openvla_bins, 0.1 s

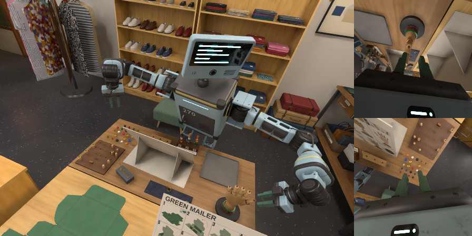R -361 -75 1006, -10 79 60, -94 12 -31, 26. L 370 362 759, -61 45 65, -40 53 -75, 31. Base. Camera 1703, 10 -79 -60

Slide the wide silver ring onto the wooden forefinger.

128 128 128 128 128 128 61 112 124 120 125 131 121 72 128 128 128
